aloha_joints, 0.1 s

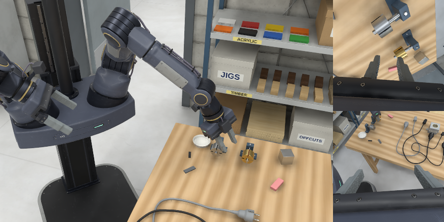R joints -20 3 -11 115 32 45 96, 412 -73 308, 28 68 -67, 94 -35 4, 110. L joints -30 56 -71 98 38 28 141, 526 407 104, 26 36 -90, -17 93 32, 36. Torso joints 512. Camera 1224 -185 904, -71 37 -60, 45 89 0
[-0.522, 0.977, -1.242, 1.708, 0.671, 0.486, 2.462, 0.33, -0.341, 0.046, -0.192, 2.012, 0.551, 0.790, 1.671, 1.00, 0.512]

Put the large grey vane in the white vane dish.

[-0.556, 0.982, -1.238, 1.716, 0.607, 0.510, 2.390, 0.33, -0.341, 0.046, -0.192, 2.012, 0.551, 0.790, 1.670, 1.00, 0.512]
